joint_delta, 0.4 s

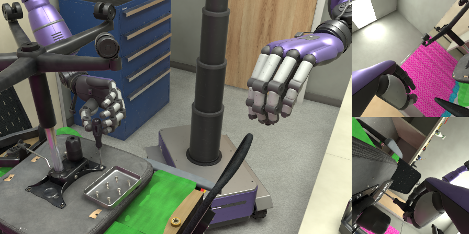R joints -2 63 -65 83 -114 -61 80, 538 -620 907, 95 -30 -5, 30 95 -1, 26, tips 27 56 217, 37 108 219, 7 109 219, -22 105 212, -48 108 191. L joints 70 -3 -91 38 -27 23 86, 950 -258 1140, 31 -46 -83, -19 83 -53, 16, tips 26 -61 217, 37 -103 219, 7 -103 219, -22 -104 213, -49 -108 191. Torso joints 788. Camera 1647 -705 1605, -81 26 -52, 29 96 2

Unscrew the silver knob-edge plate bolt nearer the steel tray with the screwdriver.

R500497499497499499501485t502526492i499483494m500490496 L500499500498500501499501m500500500r500500500
